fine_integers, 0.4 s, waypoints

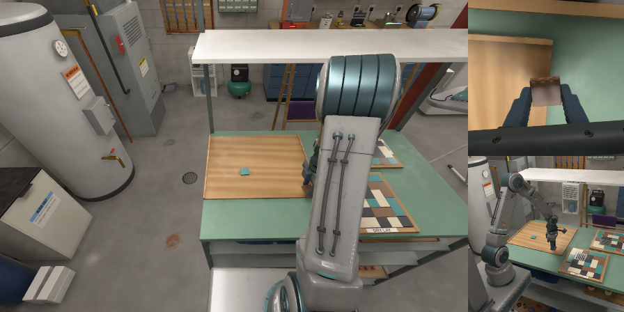R 460 -132 66, 0 0 -100, -98 -19 0, 38. Base. Camera 4 151 717, 69 1 -72, 2 -100 0
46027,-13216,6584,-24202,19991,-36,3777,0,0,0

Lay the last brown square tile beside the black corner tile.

40217,-23612,6345,-23211,21146,52,2816,19,-3,-2
